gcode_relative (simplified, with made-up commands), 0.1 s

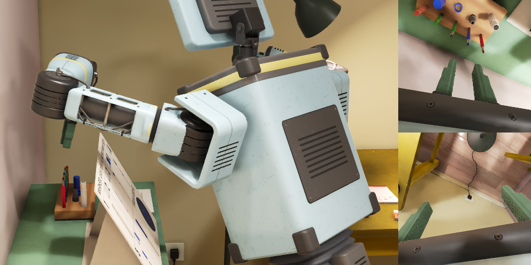R 461 -441 175, -1 0 -100, 0 100 0, 110. L 549 250 209, 10 22 -97, -90 44 1, 26. Base. Camera -867 1301 762, 63 -72 -29, -75 -66 3

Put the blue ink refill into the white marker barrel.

T2 G91 G1 X1.0 Y1.4 Z-13.8
